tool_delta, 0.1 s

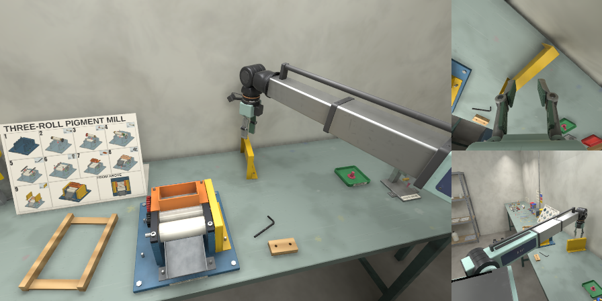R 96 488 809, 0 100 0, 62 0 78, 42. Base. Camera 648, 1 58 81, 100 -1 0

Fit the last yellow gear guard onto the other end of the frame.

R504504500500500544500 B500500500
